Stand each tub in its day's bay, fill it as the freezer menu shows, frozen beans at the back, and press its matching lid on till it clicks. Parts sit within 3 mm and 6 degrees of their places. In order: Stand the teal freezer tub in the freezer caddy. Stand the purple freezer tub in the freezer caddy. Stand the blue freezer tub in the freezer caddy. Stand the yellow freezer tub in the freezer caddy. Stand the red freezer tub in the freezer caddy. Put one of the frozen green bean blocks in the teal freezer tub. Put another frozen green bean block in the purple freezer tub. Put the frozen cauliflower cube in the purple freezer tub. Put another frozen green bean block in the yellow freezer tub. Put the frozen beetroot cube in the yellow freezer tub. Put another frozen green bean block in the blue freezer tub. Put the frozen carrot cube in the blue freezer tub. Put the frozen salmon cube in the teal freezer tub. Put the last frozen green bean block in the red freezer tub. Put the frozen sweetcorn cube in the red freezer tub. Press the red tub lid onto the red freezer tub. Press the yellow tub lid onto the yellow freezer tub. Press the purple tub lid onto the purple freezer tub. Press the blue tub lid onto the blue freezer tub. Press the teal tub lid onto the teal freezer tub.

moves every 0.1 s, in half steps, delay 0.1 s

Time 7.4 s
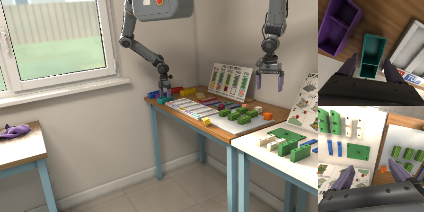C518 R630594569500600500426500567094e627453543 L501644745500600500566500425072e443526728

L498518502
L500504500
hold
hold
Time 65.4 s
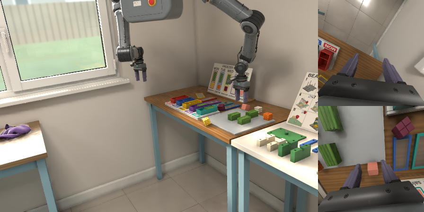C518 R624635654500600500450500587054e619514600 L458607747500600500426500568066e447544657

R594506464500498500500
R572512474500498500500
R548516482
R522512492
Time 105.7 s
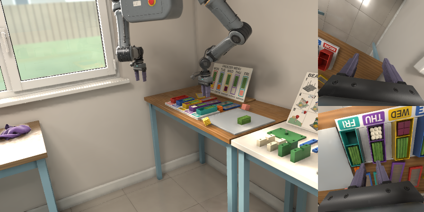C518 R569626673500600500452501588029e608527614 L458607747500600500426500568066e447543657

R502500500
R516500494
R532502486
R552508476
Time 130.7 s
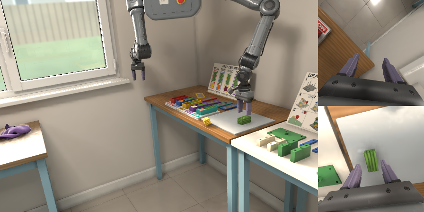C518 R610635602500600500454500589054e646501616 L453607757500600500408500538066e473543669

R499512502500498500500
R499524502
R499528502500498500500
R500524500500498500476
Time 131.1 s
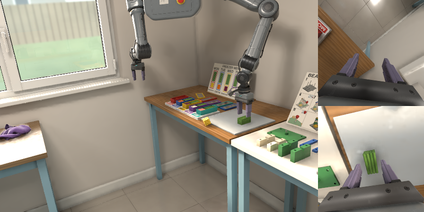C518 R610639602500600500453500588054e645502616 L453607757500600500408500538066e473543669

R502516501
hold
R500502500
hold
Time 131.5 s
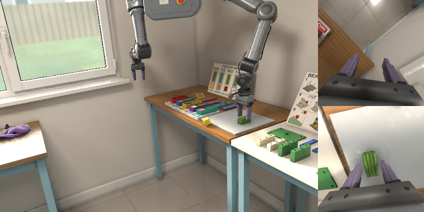C518 R610642602500600500453500588054e643505616 L453607757500600500408500538066e473543669

hold
hold
hold
hold
hold
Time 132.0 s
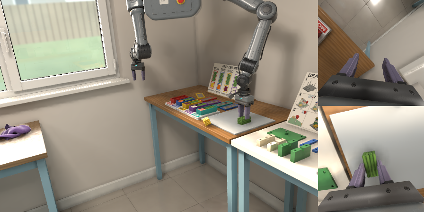C518 R610642602500600500453500588035e643505616 L453607757500600500408500538066e473543669

R499476504
R493452514500500500495
R479438539
R459438570
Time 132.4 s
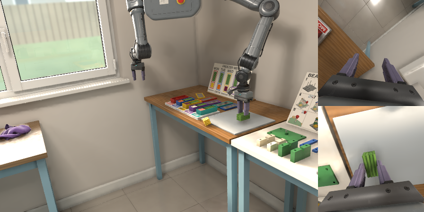C518 R608635604500600500452500588034e646501617 L453607756500600500408500538066e473543669

R445456593500502500500e520494522
R437480601
R435494606
R435500606
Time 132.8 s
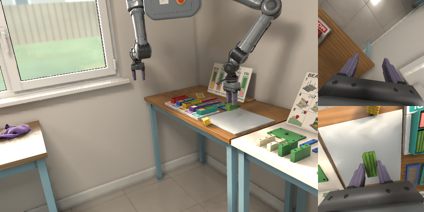C518 R596626625500600500453500588034e650500620 L453607757500600500408500538066e473543669

R437500607
R437500607
R437500607
R437500607e460560522
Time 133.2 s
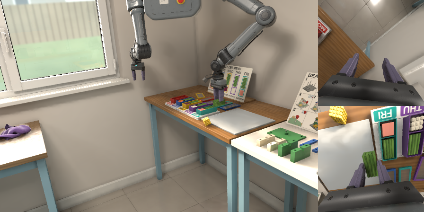C518 R582626649500600500453500588034e644509622 L453607757500600500408500538066e473543669

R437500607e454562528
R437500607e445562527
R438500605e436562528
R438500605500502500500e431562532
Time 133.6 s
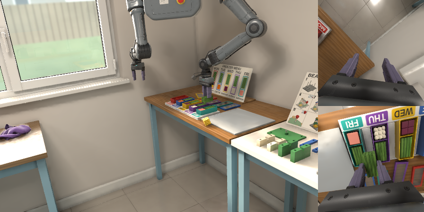C518 R568627673500600500453500588034e633523628 L453607757500600500408500538066e473543669

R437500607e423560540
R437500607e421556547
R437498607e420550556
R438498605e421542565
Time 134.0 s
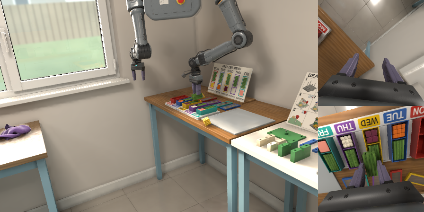C518 R554627696500600500454500589034e617537637 L453607757500600500408500538066e473543669

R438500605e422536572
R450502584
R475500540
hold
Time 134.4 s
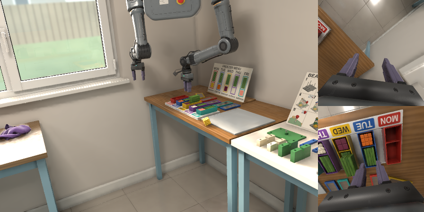C518 R542627717500600500454500589030e599545652 L453606757500600500408500538066e473543669

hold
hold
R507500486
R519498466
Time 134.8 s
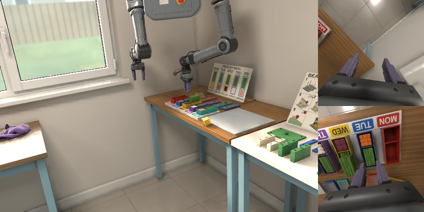C518 R542626716500600500454500589030e600545652 L453607757500600500408500538066e473543669

R534498442498500499500
R543496430498500499524
R535496438
R524498458
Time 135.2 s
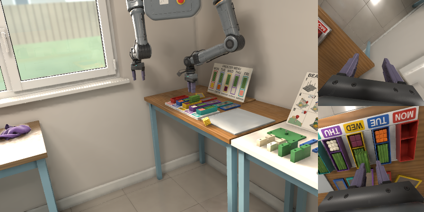C518 R551626702500600499454501589030e610540641 L453607756500600500408500538066e474543669

R511500483
R502500494
hold
hold
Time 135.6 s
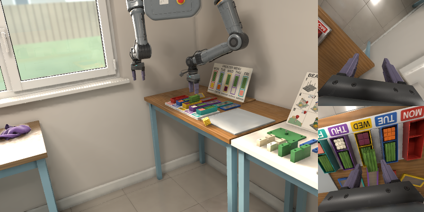C518 R552626699500600499454501589054e612539640 L453607757500600500408500538066e474543669

hold
hold
R501514503
R502526501
R502526501
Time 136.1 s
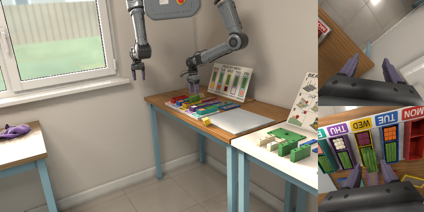C518 R552628699501600499454501589054e611539640 L453607757500600500408500538066e473543669

R500524500499500502477
R500516500
R500508500
hold
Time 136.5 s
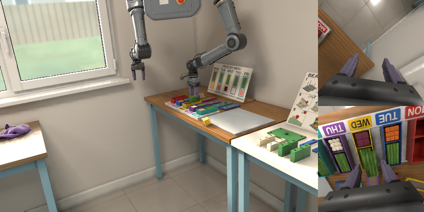C518 R552632699500600499454501589048e609540640 L453607757500600500408500538066e473543669

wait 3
R500500500500500500494
hold
hold
R495486509
R487474523
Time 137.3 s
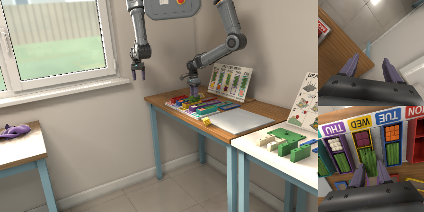C518 R552632700500600499454501589034e609540640 L453607757500600500408500538066e473543669

R471474551
R455480577
R446488589503502499500
R446496589
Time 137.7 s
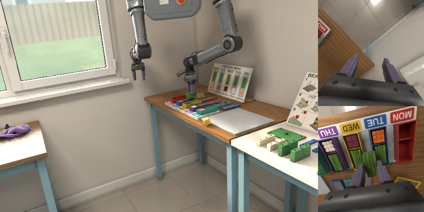C518 R546627710500600499454501589034e603543646 L453607756500600500408500538066e473543669

R451502582
R455506575
R467512556
R481514535
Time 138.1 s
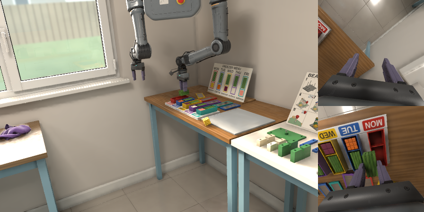C518 R535628728500600500455501589034e590546662 L453607757500600500408500538066e473543669

R493510514
hold
R500500500500502500500
hold
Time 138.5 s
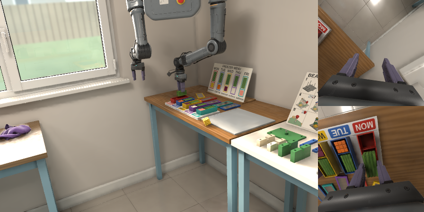C518 R532630733500600500455500589034e586546666 L453607757500600500408500538066e473543669

R500502500
R503514499
R503528499e503500510
R502536501
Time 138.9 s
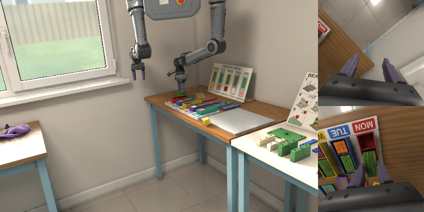C518 R532632733500600500456500590034e586546668 L453607756500600500408500538066e474543669

R502538501
R498528499
R498516499502500501513
R500508500
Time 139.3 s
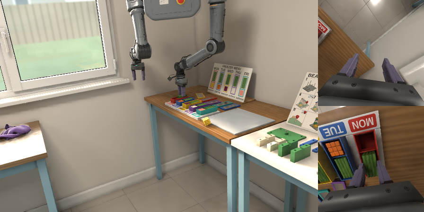C518 R532639733500600500456500590034e585546670 L453607757500600500408500538066e473543669

hold
hold
hold
hold
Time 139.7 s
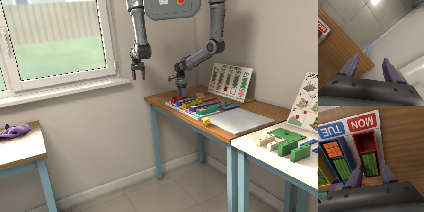C518 R532640733500600500456500590047e585546670 L453607757500600500408500538066e474543669

hold
hold
R502484488
R507468470499502497500
R513468436500506496500
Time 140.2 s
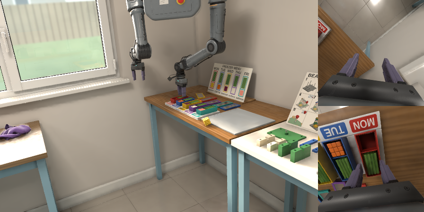C518 R533636730501600500456500590047e587546666 L453607757500600500408500538066e474543669

R516476404501508492507
R519488384502510490500
R520496382502510490500
R520500382502510490500
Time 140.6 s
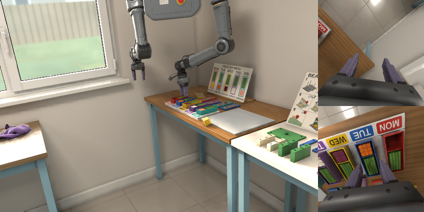C518 R537633710506600501462502592054e597546657 L453607756500600500408500538066e474543669

R521500384502510490500
R521500384501510492500e549488499
R519500384501512492500e540490508
R521500384502512490500
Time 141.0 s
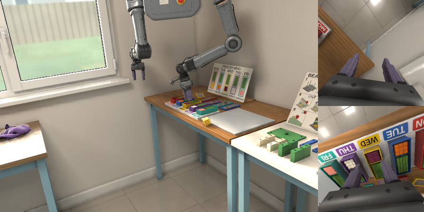C518 R541633684513599501470503595054e609543654 L453607757500600500408500538066e474543669

R519500384502510490500
R520500382502510490500
R520500382502510490500
R520500382502508490500
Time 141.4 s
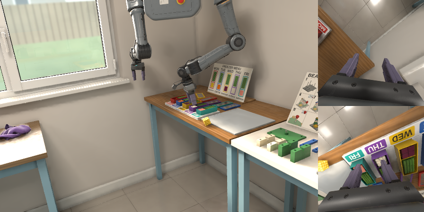C518 R546633654522598502479503598054e612543658 L453607757500600500408500538066e473543669

R519500384502508490500
R519498385502510490500e471506487
R518500387503510491500
R520504394503508492500e466500449
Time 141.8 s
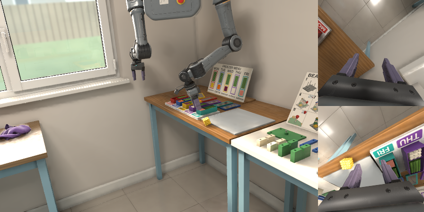C518 R550633632528596502486502599054e608544656 L453607757500600500408500538066e473543669

R516506404500508494500e468494426
R516510427500506494500e476488427
R515514454501504496500e485488443
R510510478e493492468
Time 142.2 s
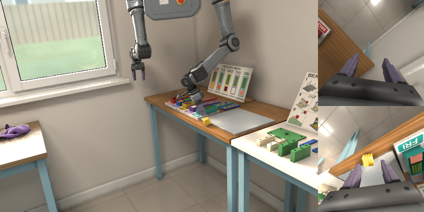C518 R554635613533594502491501600054e601543643 L453607756500600500408500538066e474543669

R505502493501500498500e497496490
Re497498501
R497500501
R500502500
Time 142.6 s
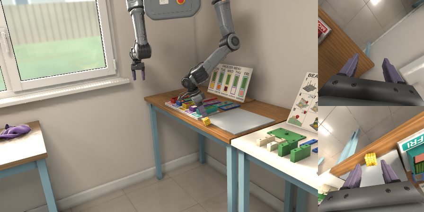C518 R555635612534594502491501600054e600541639 L453607757500600500408500538066e473543669

R504514501
R510528502499500502500e508490473
R513532500
R511528500500500500476
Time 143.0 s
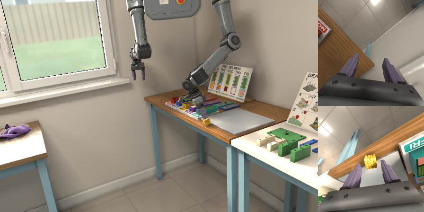C518 R556640612533594502491501600054e600540636 L453607757500600500408500538066e473543669

R506518502
R502508501
hold
hold
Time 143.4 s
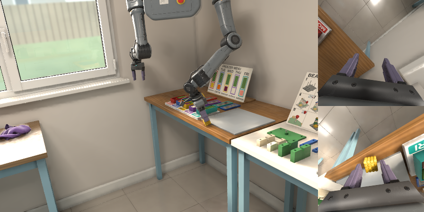C518 R558643612534594502491501600036e600540634 L453607757500600500408500538066e473543669

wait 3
R500500500500500500495
hold
hold
R499478504
R495454513499500502500
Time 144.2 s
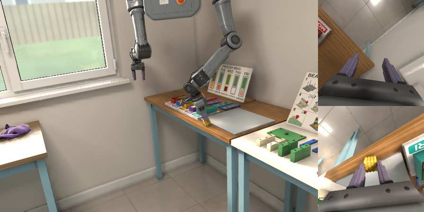C518 R558643612533594502491501600034e601540634 L453607757500600500408500538066e473543669

R486438538499496504500
R476430564499494504500e496528599
R469448589498492506500e499528625
R467474607495490507500e519512609
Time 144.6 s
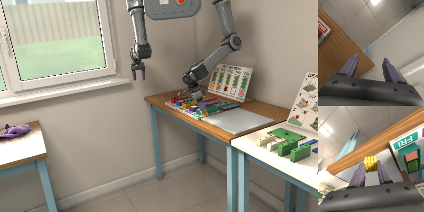C518 R554630620530595502489501599034e603543646 L453607756500600500408500538066e473543669

R465488613495490509500e531500565
R462496614497488509500e530494524
R458500613498488510500e523494502
R459500617498488512500e514496490
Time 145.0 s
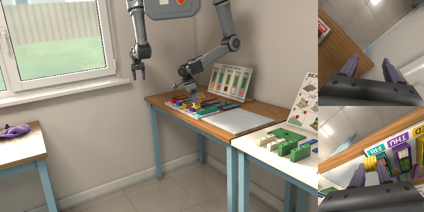C518 R547626644525597501481504598034e608544661 L453606757500600500408500538066e474543669

R461500618498490512500e504500482
R462502614498490510500e492502482
R460500615498488510500
R460500615498488510500
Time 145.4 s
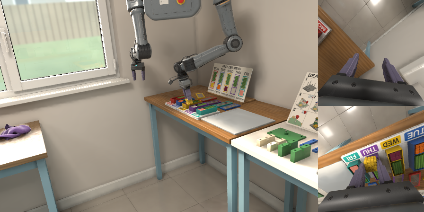C518 R538627670517599501472504596034e608544658 L453607757500600500408500538066e474543669

R460500615498490510500
R460500615500490511500
R462500614500488511500
R463500612498488510500
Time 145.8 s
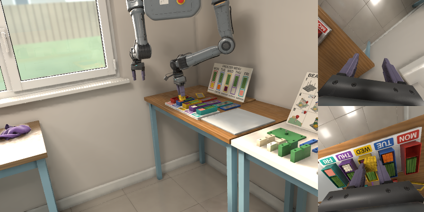C518 R529627695509600500464503593034e598545656 L453607757500600500408500538066e473543669

R463502606499490508500
R467504596501492509500
R474510576502494507500
R484516549500496504500
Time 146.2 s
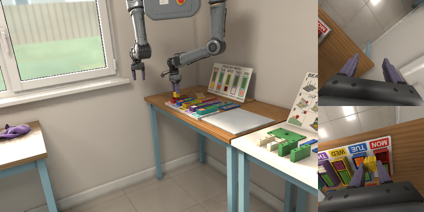C518 R521627719502600500456501590034e583546661 L453607757500600500408500538066e473543669

R491512524
R497502508
hold
hold
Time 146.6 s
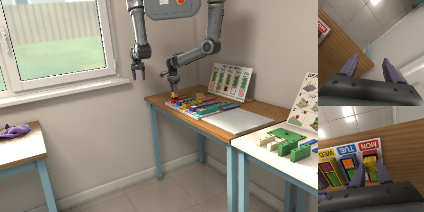C518 R518630726500600500454500589034e578546665 L453607757500600500408500538066e473543669

R500516500
R500532500
R500538500
R502538501
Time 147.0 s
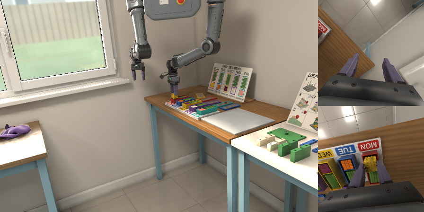C518 R518633726500600500454500589034e576546665 L453607757500600500408500538066e474543669

R500528500
R500516500499498502513
R500508500e504500506
R500502500500500500500e504500506
